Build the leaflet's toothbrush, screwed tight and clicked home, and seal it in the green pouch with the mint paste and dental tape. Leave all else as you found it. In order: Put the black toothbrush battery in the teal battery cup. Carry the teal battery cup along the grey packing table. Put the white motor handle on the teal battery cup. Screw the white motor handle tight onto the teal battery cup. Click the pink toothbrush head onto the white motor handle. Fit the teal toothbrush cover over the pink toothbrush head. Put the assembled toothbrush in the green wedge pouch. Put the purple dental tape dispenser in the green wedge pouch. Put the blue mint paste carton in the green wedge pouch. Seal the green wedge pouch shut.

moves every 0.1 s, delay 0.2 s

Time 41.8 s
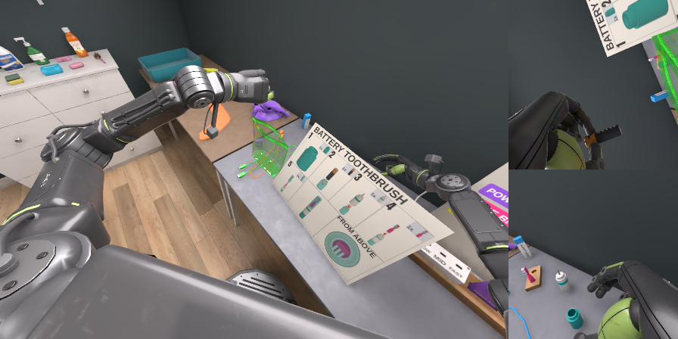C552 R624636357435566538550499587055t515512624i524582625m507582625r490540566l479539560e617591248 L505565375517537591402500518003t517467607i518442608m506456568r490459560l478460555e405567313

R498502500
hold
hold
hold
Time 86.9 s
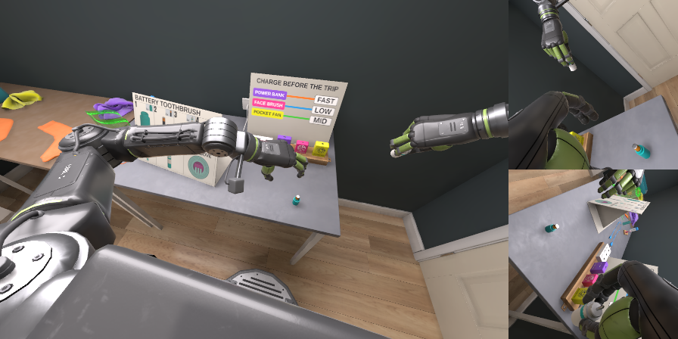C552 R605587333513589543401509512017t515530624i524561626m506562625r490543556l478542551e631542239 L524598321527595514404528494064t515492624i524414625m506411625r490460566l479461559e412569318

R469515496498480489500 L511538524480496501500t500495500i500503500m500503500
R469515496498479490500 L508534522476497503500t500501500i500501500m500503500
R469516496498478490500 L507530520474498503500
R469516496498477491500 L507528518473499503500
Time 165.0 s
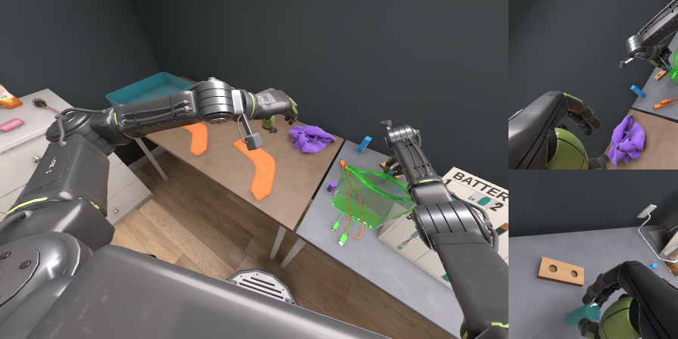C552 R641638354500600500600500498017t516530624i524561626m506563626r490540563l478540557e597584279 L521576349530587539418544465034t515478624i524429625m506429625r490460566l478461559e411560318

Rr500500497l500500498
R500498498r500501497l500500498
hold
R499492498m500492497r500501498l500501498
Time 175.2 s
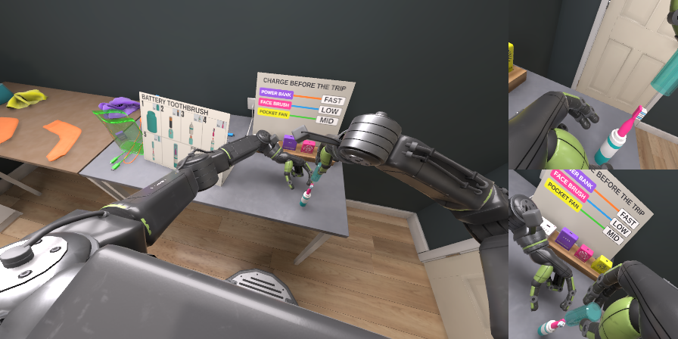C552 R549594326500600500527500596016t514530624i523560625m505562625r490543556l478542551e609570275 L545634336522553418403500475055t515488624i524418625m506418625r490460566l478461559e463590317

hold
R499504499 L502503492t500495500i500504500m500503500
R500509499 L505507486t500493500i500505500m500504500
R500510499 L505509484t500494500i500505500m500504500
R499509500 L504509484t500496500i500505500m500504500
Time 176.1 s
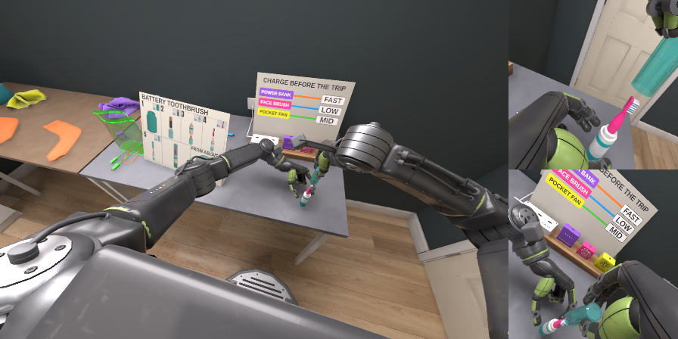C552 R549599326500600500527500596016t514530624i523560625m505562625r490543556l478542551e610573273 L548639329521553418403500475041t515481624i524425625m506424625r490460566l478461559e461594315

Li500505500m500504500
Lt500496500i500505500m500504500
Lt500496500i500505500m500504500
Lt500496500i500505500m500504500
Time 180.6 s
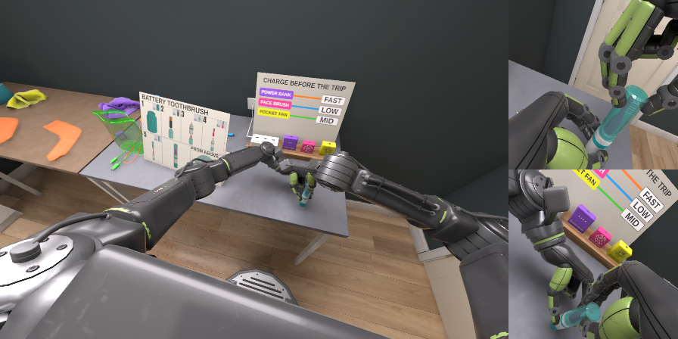C552 R548619327504600497527502596017t514529624i523560625m507562625r490543556l478542551e607582271 L549640327521553418403500475018t515471624i524438626m506438624r490457556l478458551e461595314

Rt504521493i498491497m499489495
hold
hold
R499502498
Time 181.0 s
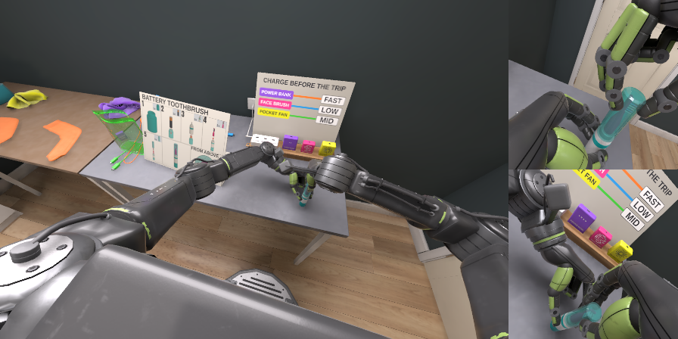C552 R548620327504600498527501596017t515529624i523560624m507562625r490543556l478542551e608582271 L549640327521553418403500475018t515471624i524438626m506438625r490457556l478458551e461595314

R499498498
R499495498
R499493499
hold
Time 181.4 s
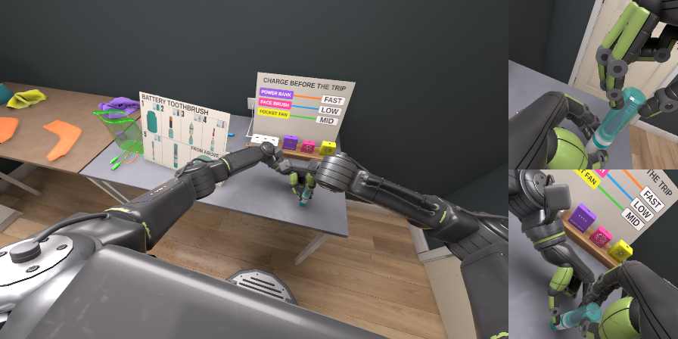C552 R548619327504600497527501596017t515529624i523560625m507562625r490543556l478542551e607582271 L549640327521553418403500475018t515471624i524438626m506438624r490457556l478458551e461595314

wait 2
Lt502484495i498511496m500506498
Lt501495499i499504499m500502499
Lt500501500i500499500m500499500
Lt500503500i500497500m500497500
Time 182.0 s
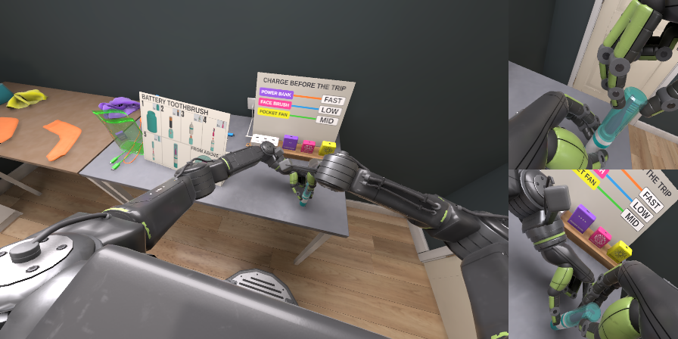C552 R548618327504600497527502596017t515529624i523560625m507562625r490543556l478542551e607581271 L549640327521553418403500475018t516471624i524438626m506438624r490457556l478458551e460595314

R499497499 Lt499504500i500495500m500495500
R499496499 L499499500t499515499i500486499m500484500r500502504l501502502
R499488499t501516496i500494499m499492497 L497493508t499512500i499485500m500486501l500501503
R499478498 L495487516t500508500i499489500r500502507l501502506
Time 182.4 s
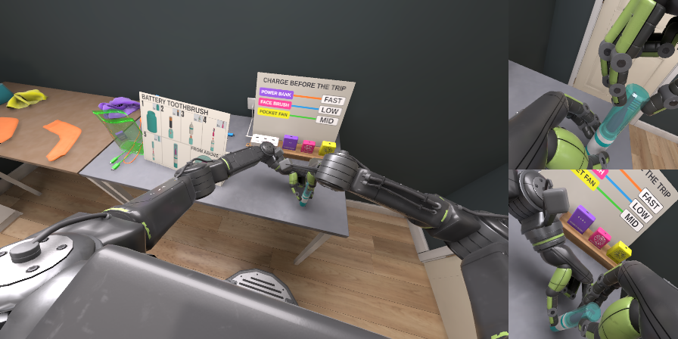C552 R548618327504600498527501596017t516529624i523560625m507562625r490543556l478542551e607581271 L549640327521553418403500475024t516474624i524435626m507435625r490457556l478458551e460595314

R499472498 L495485516501500500500r500500504
R500469499 L496486511502500500500r500500502l500500502
R499468499503499500500t501517495i498492497m499490496e502484506 L497492505r500500502l500500502
R498467498508497500500t501519493i498491496m499489495e505484502 L498496501r500500502
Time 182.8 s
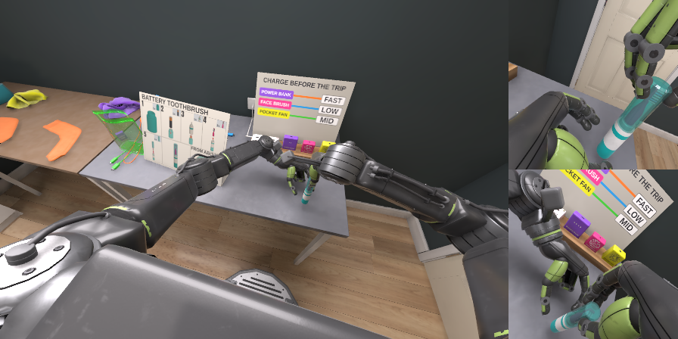C552 R547610327504600497527501596017t516529624i524561626m507562625r490543556l478542551e607578273 L547636332521553418403500475050t515486624i524421626m507421625r490459562l479461556e462592316

R498466498515495500500t501521493i498490496m499488495 Ll501501503
R497465498522493501500 Lr500500502
R496462497525492502500t501521493
R496458498524491502500 L499498499r500501501
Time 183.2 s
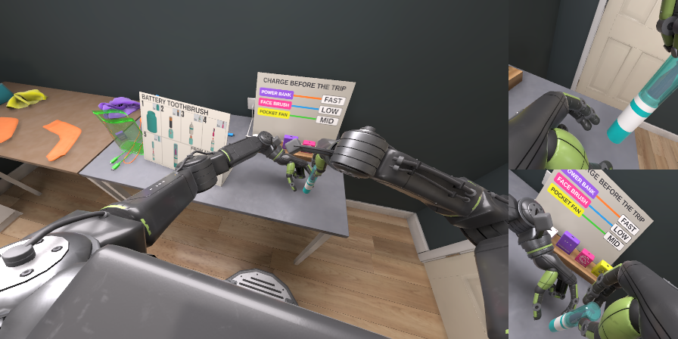C552 R547596327503599510523489597017t516529624i524560625m506562625r490543556l478542551e609572274 L547634334521554419403500475050t515486624i523421626m507421625r490459564l479461559e462591317

R495453500518490500500e512485492 L498494503501499500500
R494451501512489498500e509477497 L496489507504499500500
R494455502505490497500e506474501 L493485505509498501500
R494461502500491496500 L490483499515496501500
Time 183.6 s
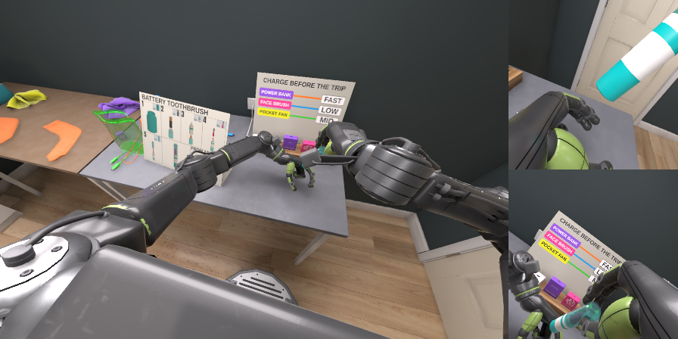C552 R545577328498590543510458590016t515530624i524560625m506562625r490543556l478542551e615568269 L546634335521555419403500475050t515486624i523421626m507421625r490460566l479461560e462590317

R494461502499491496500 L487483495518496501500e454492506
R494455502499490495500 L480487491521496501500e450488504
R494451503500489494500 L475490488524495500500
R495455502502489496500 L472493487526496499500
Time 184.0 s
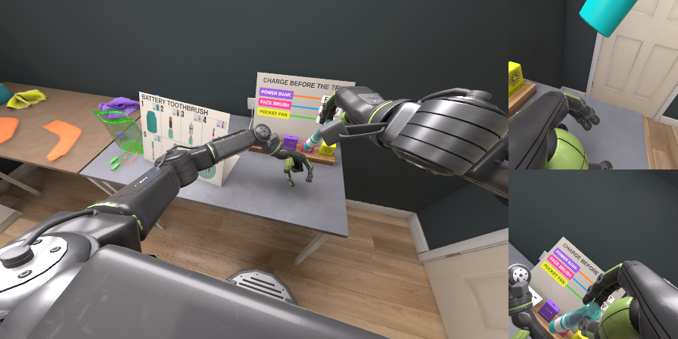C552 R543559330496589545494455589016t515530624i524560625m506562625r490543556l478542551e616556271 L543628336524570433404504471050t515486624i523421626m507421625r490460566l479461560e447588320

R496464501504491499500 L472495486526497500500
R498479500 L473497485525498500500
R500493499502499500500 L474498485525499499500
L473501486526499499500
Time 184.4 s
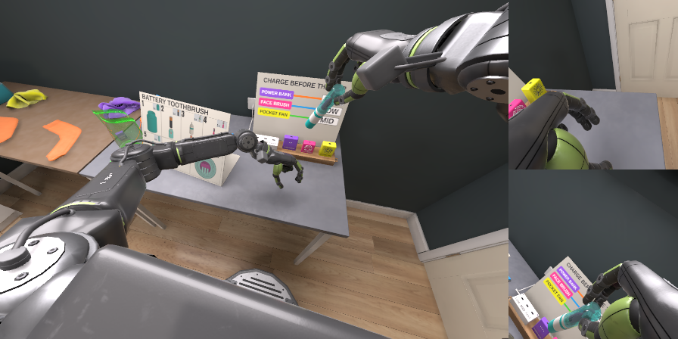C552 R542540331494588546478453586016t515530624i524560625m506562625r490543556l478542551e615546272 L532626333527590466407516468050t515486624i523421626m507421625r490460566l479461560e424581318

L474504486526500499500
L476508487526501499500
L481513490525501499500
L490515493521501500500
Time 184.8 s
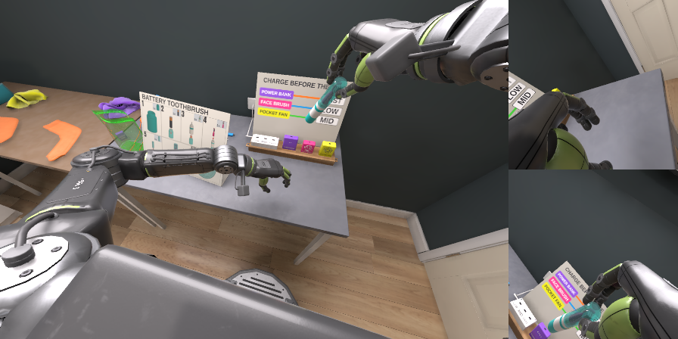C552 R541539332494588548477452585016t515530624i524560625m506562625r490543556l478542551e615546273 L520627328529596503408529475050t515486624i523421626m507421625r490460566l479461560e408581310

L497514497515501500500
L500507499508500500500
hold
hold
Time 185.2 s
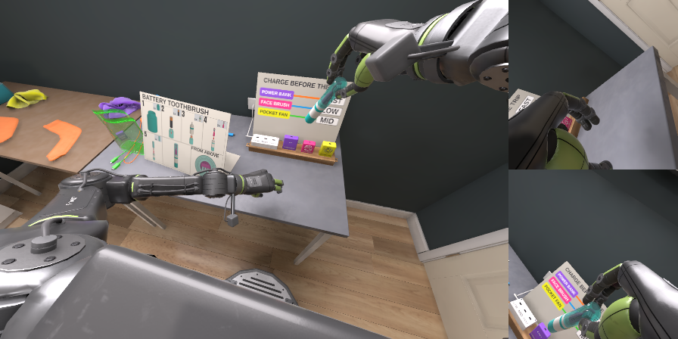C552 R541539332494588548477452585016t515530624i524560625m506562625r490543556l478542551e615546273 L515632327531590530408536486050t515486624i523421626m507421625r490460566l479461560e402589301

L500500499
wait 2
L501499499
R501499498
L501500500
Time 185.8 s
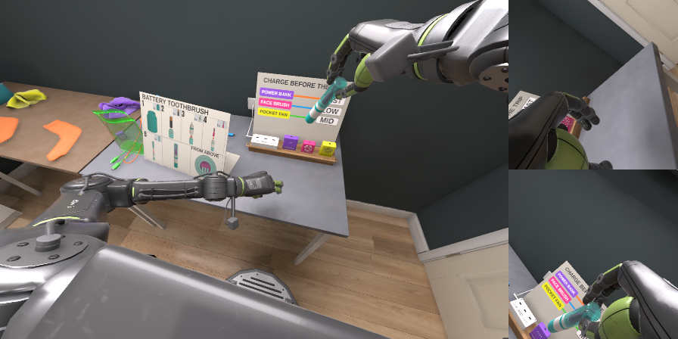C552 R541539332494588548477452585016t515530624i524560625m506562625r490543556l478542551e615546273 L515633327531589534408537487050t515486624i523421626m507421625r490460566l479461560e402591300

hold
L500499499
hold
B500501500
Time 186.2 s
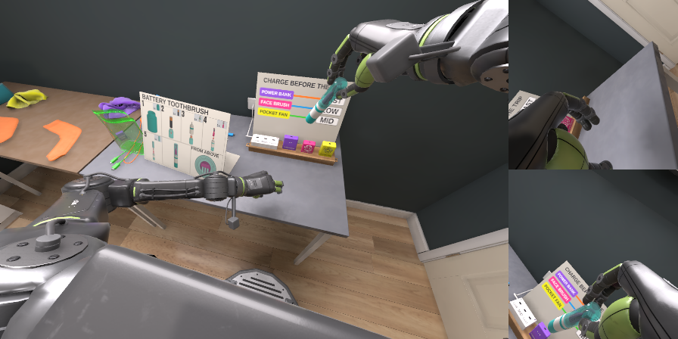C552 R542539332494588548477452585016t515530624i524560625m506562625r490543556l478542551e615546272 L515634327531589534408537487050t515486624i523421626m507421625r490460566l479461560e403591300

B500505500
B499510500
L498499499 B499516500
B499522500
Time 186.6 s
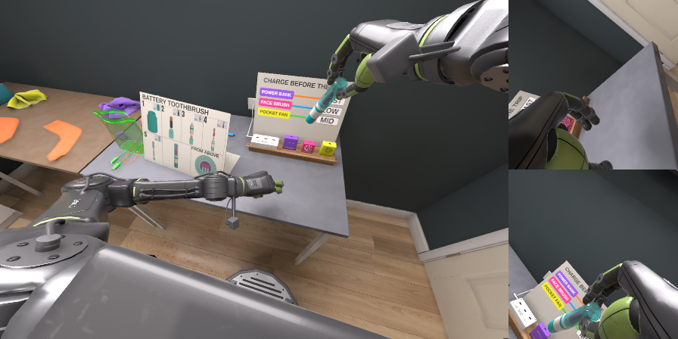C552 R542539332493588548477452585016t515530624i524560625m506562625r490543556l478542551e614546273 L515633327530589534408537487050t515486624i523421626m507421625r490460566l479461560e402591300

B499528501
B498533501
B498537501
B498541501
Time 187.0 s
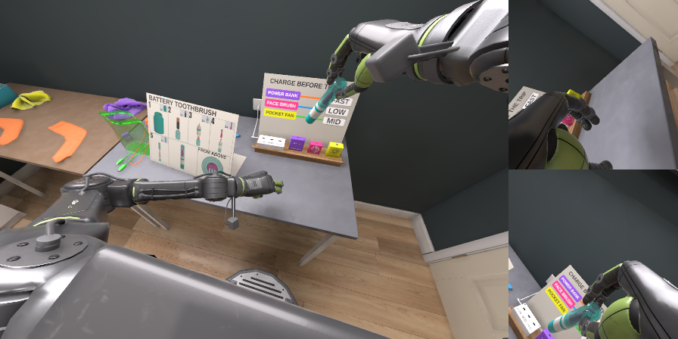C552 R541539332493588548477452585016t515530624i524560625m506562625r490543556l478542551e614546273 L515633327530589534408537487050t515486624i523421626m507421625r490460566l479461560e402591300

B498546501
B498550500
B497553501
B497556501
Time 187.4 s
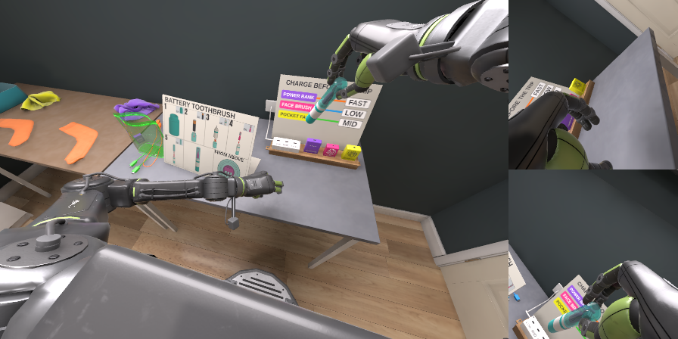C552 R542539332493588548477452585016t515530624i524560625m506562625r490543556l478542551e614546273 L515633327530589534408537487050t515486624i523421626m507421625r490460566l479461560e402591300

Rt500521493 B497559501
B497562501
B497563501
B497564501
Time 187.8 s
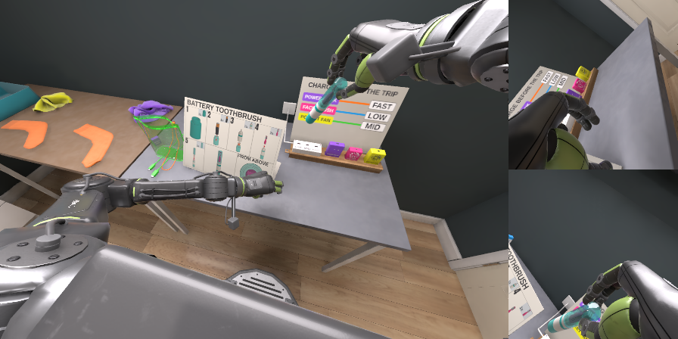C552 R542539332494588548477452585016t515530624i524560625m506562625r490543556l478542551e615546273 L515633327531589534408537487050t515486624i523421626m507421625r490460566l479461560e402591300

B497566502
B497566502
B497565501
B497565501
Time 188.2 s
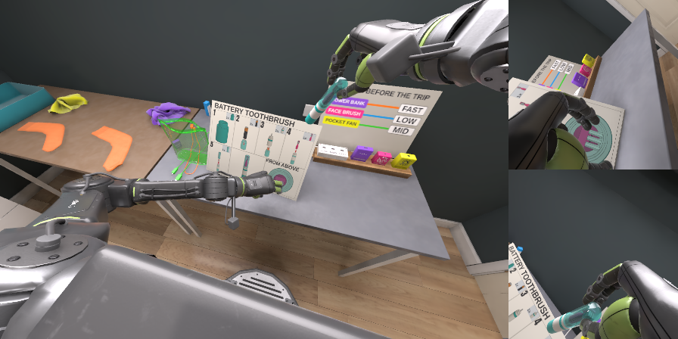C552 R542539332494588548477452585016t514530624i524560625m506562626r490543556l478542551e615546272 L515633327531589534408537487050t515486624i523421626m507421625r490460566l479461560e402591300

R501499498500500500500t503521493i498491497 B497564501
B497562501
B497560501
B497558501
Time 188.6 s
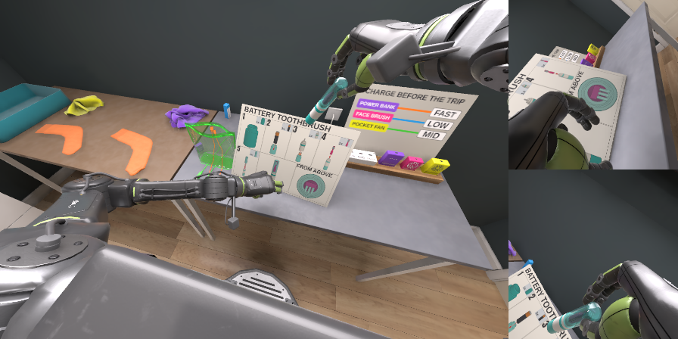C552 R542539331494588548477452585016t514530624i524560625m506562626r490543556l478542551e615546272 L515633327531589534408537487050t515486624i523421626m507421625r490460566l479461560e403591300

B497555501
B497551501
B498548501
B498544501
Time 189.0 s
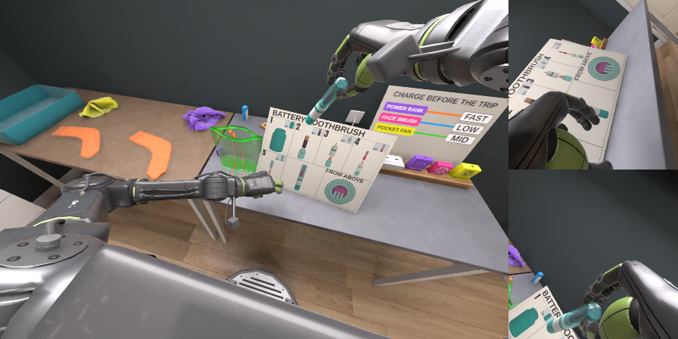C552 R542539331494588548477452585016t514530624i523560625m506562626r490543556l478542551e615546272 L515633327531589534408537487050t515486624i523421626m507421625r490460566l479461560e403591299

B498539501
B498534500
R502498498 B499529500
B499524500
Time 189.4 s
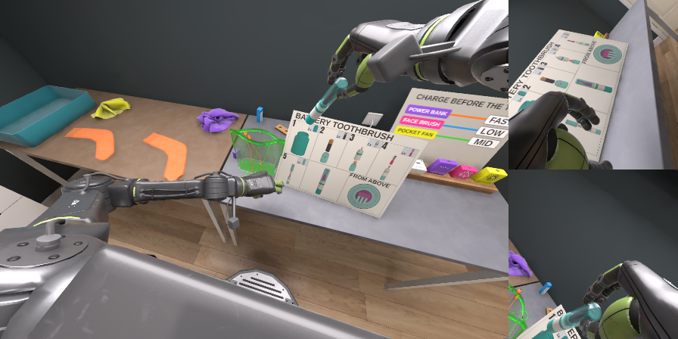C552 R542539331494588548477452585016t514530624i523560625m506562626r490543556l478542551e616546272 L515634327531589534408537487050t515486624i523421626m507421625r490460566l479461560e403591299

B499519501
B499514501
Rt504521493m499487494 B500508500
hold
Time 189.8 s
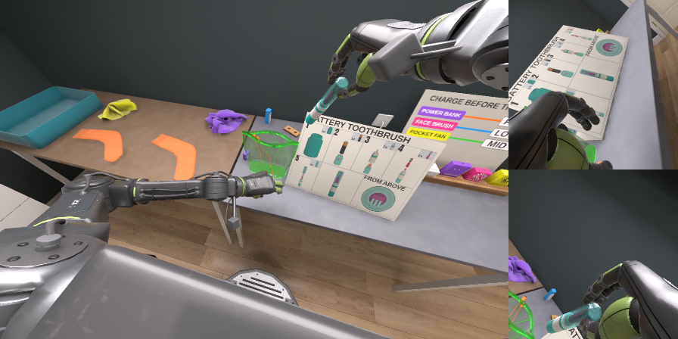C552 R542539332494588548477452585016t514530624i523560625m506562626r490543556l478542551e615546272 L515633327531589534408537487050t515486624i523421626m507421625r490460566l479461560e402591300

hold
hold
hold
hold
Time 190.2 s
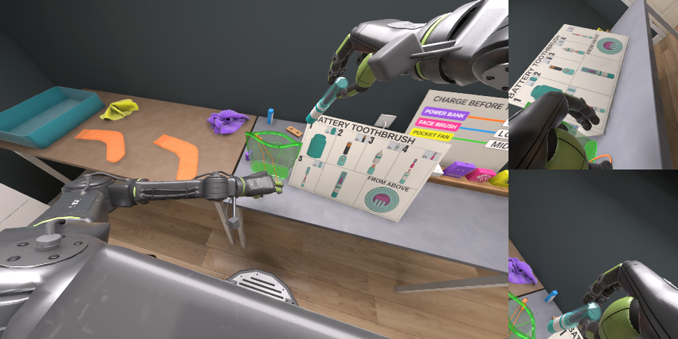C552 R542539332494588548477452585016t516530624i523560625m506562625r490543556l478542551e615546272 L515633327531589534408537487050t515486624i523421626m507421625r490460566l479461560e403591300

hold
hold
Rt501521493
hold
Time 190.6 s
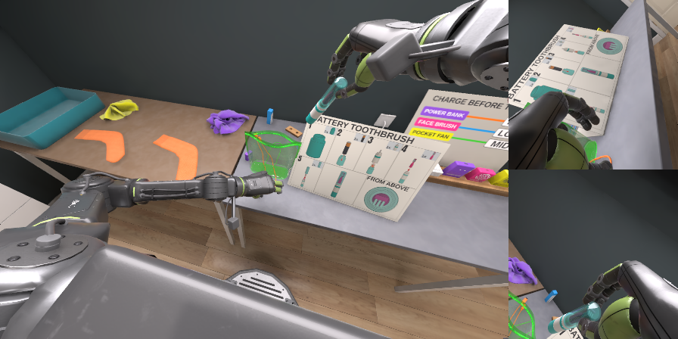C552 R542539332494588548477452585016t516530624i523561625m506562625r490543556l478542551e615546273 L515633327531589534408537487050t515486624i523421626m507421625r490460566l479461560e402591300

hold
hold
L493485501497496501500
L485470504493493501500
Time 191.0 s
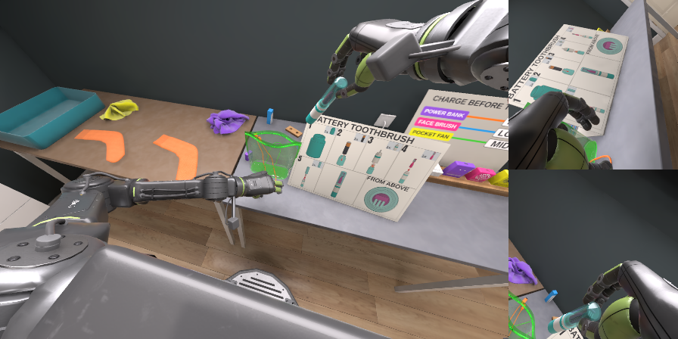C552 R542539332494588548477452585016t516530624i523560625m506562625r490543556l478542551e615546273 L515633327531589534408537487050t515486624i523421626m507421625r490460566l479461560e402591300

L479460506492491501500
L475455507493489501500
L474452510496489500500
L473454513499489499500
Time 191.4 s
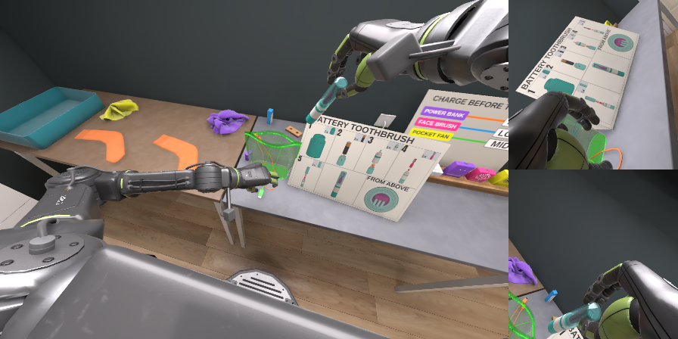C552 R542539332494588548477452585016t516530624i523560625m506562625r490543556l478542551e615546272 L510625328527591530409535478050t515486624i523421626m507421625r490460566l479461560e398584301

L473460521503489499500
Rt500520493 L473468530507490499500
L474475537509490500500
L476482542508490500500
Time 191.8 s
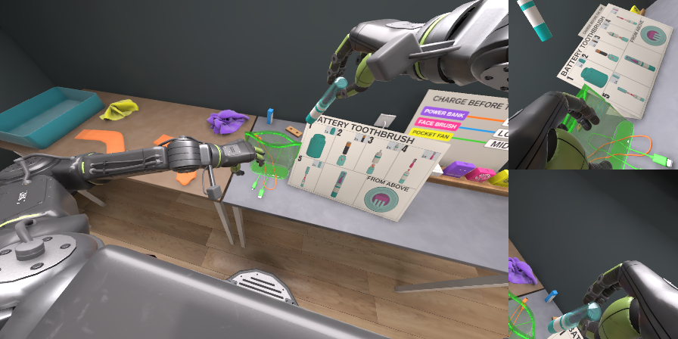C552 R542539332494588548477452585016t516530624i523560625m506562625r490543556l478542551e615546273 L497604336522592532415534460050t515486624i523421626m507421625r490460566l479461560e390572298

L478489546505490499500
L480494549502490499500
L482498550500491499500e508499510
L485502550498492498500e510499513
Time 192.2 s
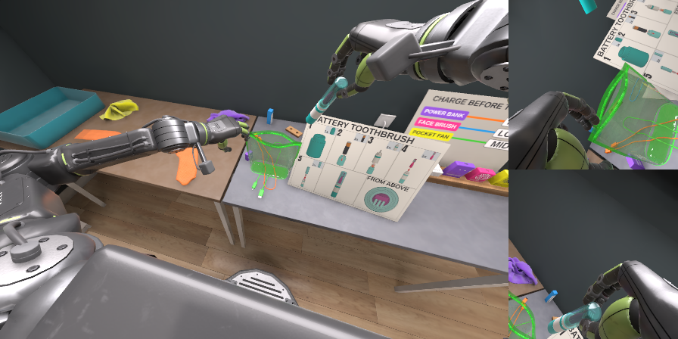C552 R542539332494588548477452585016t514530624i523560625m506562625r490543556l478542551e615546273 L486596355517588544422540451050t515486624i523421626m507421625r490460566l479461560e387567296

L488509551491494498500e516500519
L493517549483496497500e525503526
L503528538478498495500
L513539525476500494500
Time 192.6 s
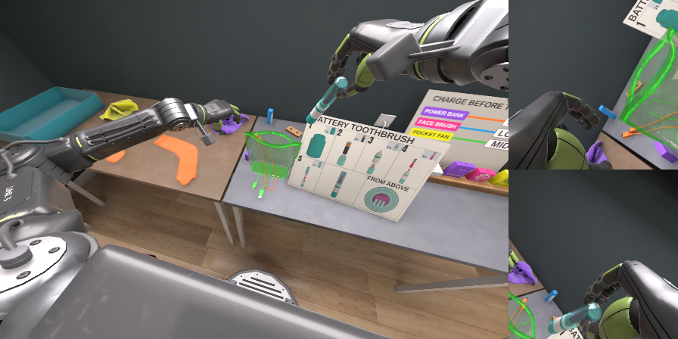C552 R542539332494588548477452585016t514530624i523560625m506562625r490543556l478542551e615546273 L479598378514591539429537440050t515486624i523421626m507421625r490460566l479461560e392567301

L521545511475501494500
L525546501475501495500
L525545496476502496500
L524544495479503496500
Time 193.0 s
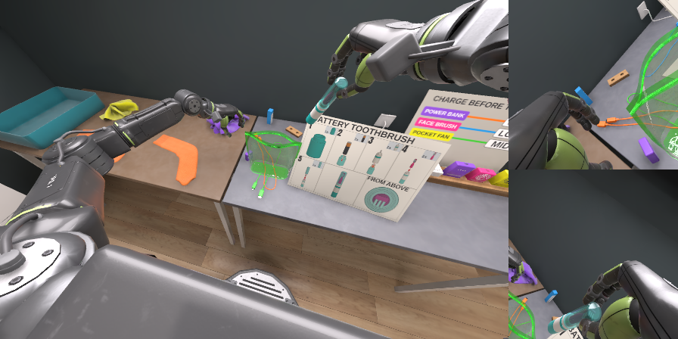C552 R542539331494588547477452585016t514530624i523560625m506562625r490543556l478542551e615546272 L484615389522598504432518429050t515486624i523421626m507421625r490460566l479461560e406572312

L517538496487502497500
L508528497496501499500
L502515498
hold
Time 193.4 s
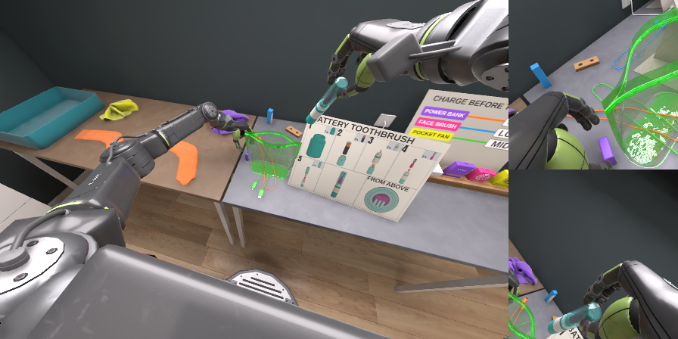C552 R542539331494588548477452585016t514530624i523560625m506562625r490543556l478542551e615546272 L494634386527593474430500429050t515486624i523421626m507421625r490460566l479461560e424580318

hold
hold
hold
hold
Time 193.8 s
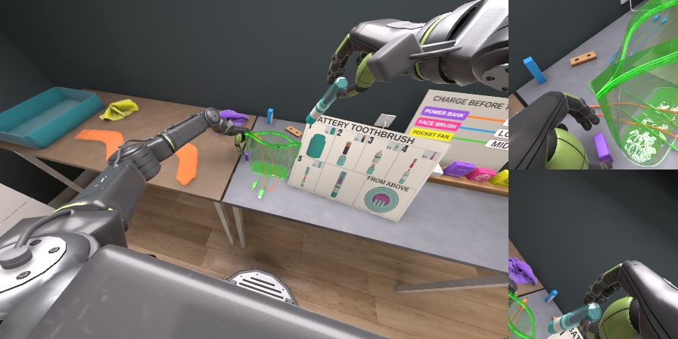C552 R542539331494588548477452585016t514530624i523560625m506562625r490543556l478542551e615546272 L494638386527593474430500429050t515486624i523421626m507421625r490460566l479461560e425582318

L500498499
L500497499
hold
hold
hold
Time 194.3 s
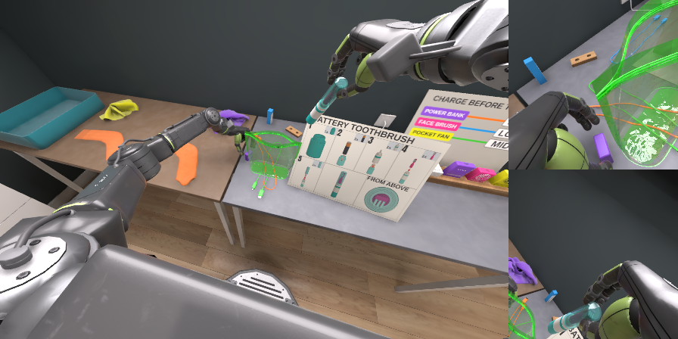C552 R542539331494588548477452585016t514530624i523560625m506562625r490543556l478542551e615546272 L494638386527593474430500429050t515486624i523421626m507421625r490460566l479461560e425582318

L502507499t500501500i500499500m500499500
L504515499499499500500
L503518498
L501516499
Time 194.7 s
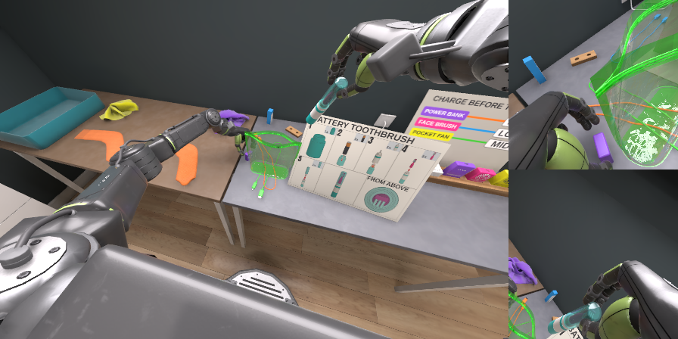C552 R542539331494588548477452585016t514530624i523560625m506562625r490543556l478542551e615546272 L494639387527593474430501429050t515486624i523421626m507421625r490460566l479461560e426583318

L500509499
hold
hold
hold
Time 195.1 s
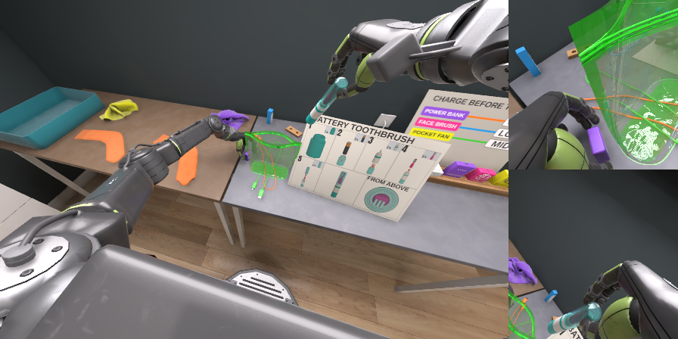C552 R542539331494588548477452585016t514530624i523560625m506562625r490543556l478542551e615546272 L495646386527592473430500428051t515486624i523420626m507420625r490460566l479461560e430586318

hold
Lt500495500i500505500m499505500
hold
Lt500495500i500505500m500505500
Lt500496500i500506500m500505500
Lt500496500i500506500m500505500
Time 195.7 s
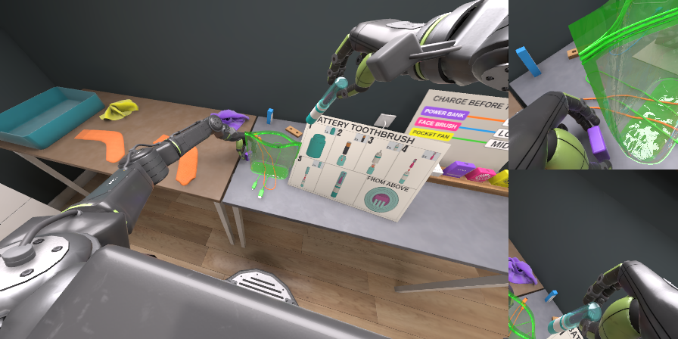C552 R542539331494588548477452585016t514530624i523560625m506562625r490543556l478542551e615546272 L495646386527592473430500428045t515483624i523424626m506424625r490460566l479461560e430586318

Lt500496500i500506500m500505500
Lt500496500i500506500m500505500
Lt500501500i500506500m500506500
Lt500494499i500503499m500503499l500500499
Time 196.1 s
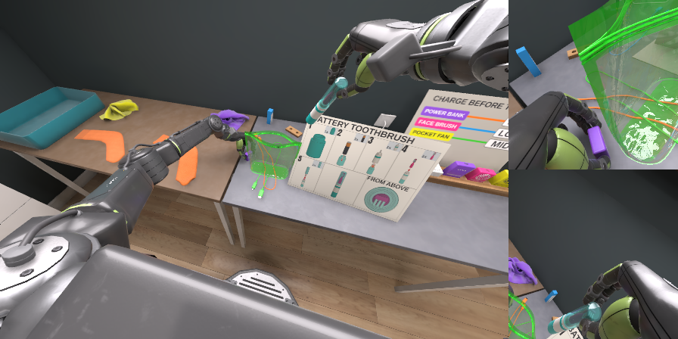C552 R542539331494588548477452585016t514530624i523560625m506562625r490543556l478542551e615546272 L495646386527592473430500428035t515479624i524430626m506429626r490460566l479461560e430586318

Lt501486497i499505498m500504498r500500497l500500498
Lt501479495i499506497m500505497l501500497
Lt501481496i499507498m500506497r500500497
Li499510498m500509497r500500497l501499497
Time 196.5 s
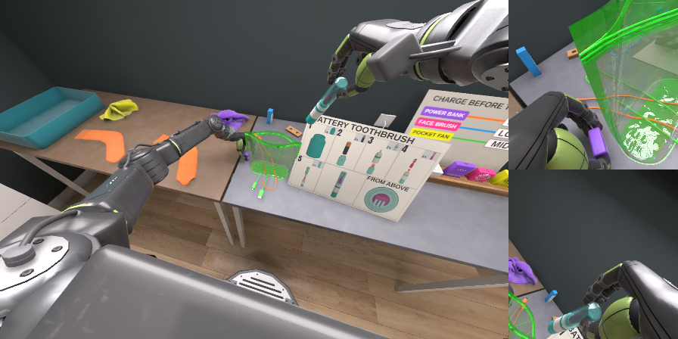C552 R542539331494588548477452585016t514530624i523560625m506562625r490543556l478542551e615546272 L495646386527593473430500428032t515479624i524432626m506432625r490460565l479461559e430586318

Lr500500497
Ll500500498
Lr500500497l500500498e501496502
Le500491504
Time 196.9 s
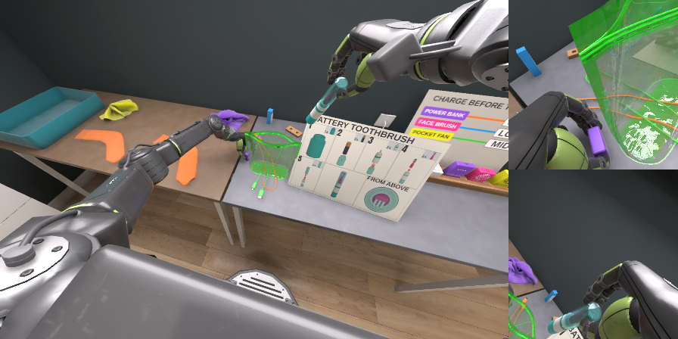C552 R542539331494588548477452585016t514530624i523560625m506562625r490543556l478542551e615546272 L495646386527592473430500428031t515478624i524432626m507431625r490460561l479461555e430586318

Lt502482496r500499497l500499498e500488506
Le500488506
Le501488506
Lr499499499l500499499e502488506
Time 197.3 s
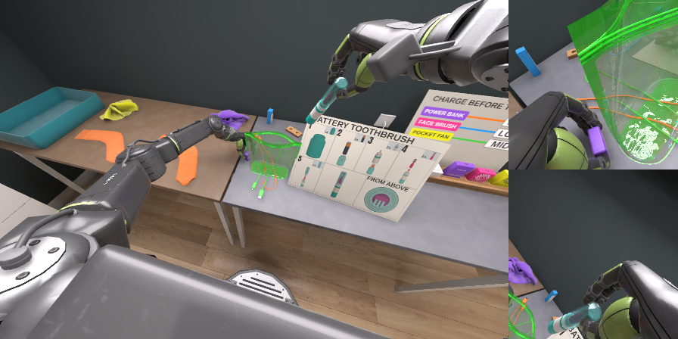C552 R542539331494588548477452585016t514530624i523560625m506562625r490543556l478542551e615546272 L495646386527593473430500428031t515478624i524432626m507431625r490460558l479460553e429582319

Le502488505
Le503488505
Lr500499499l500499499e504489505
Rt502520494i498490497
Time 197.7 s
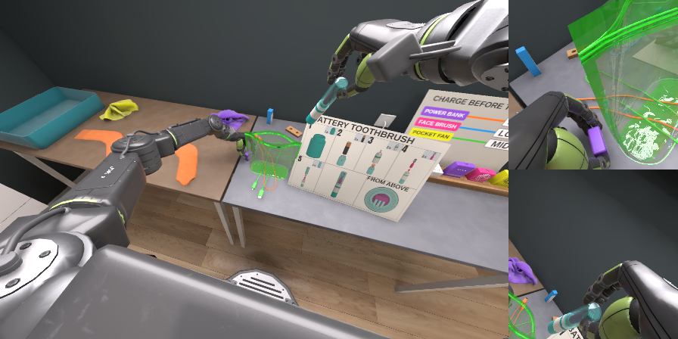C552 R542539331494588548477452585016t514530624i523560625m506562625r490543556l478542551e615546272 L495646386527593473430500428031t516478624i524432626m507432625r490459557l478459552e428577321

hold
hold
hold
hold
